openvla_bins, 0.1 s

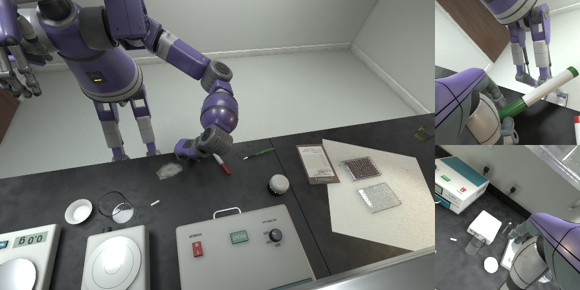R -369 -152 409, -5 57 82, 21 81 -54, 96, tips 15 -12 123, 21 106 124, 4 106 125, -13 107 122. L -103 50 724, -5 57 82, 92 35 -19, 4, tips 18 -32 106, 18 -60 109, 7 -43 67, -10 -41 59. Camera 654, 5 -57 -82

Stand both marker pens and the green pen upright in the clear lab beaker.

128 128 128 128 128 128 255 128 128 128 128 128 128 128 128 128 128 128 128 128 126 125 128 128 128 0 128 128 128 128 128 128 128 128 127 128 128 128
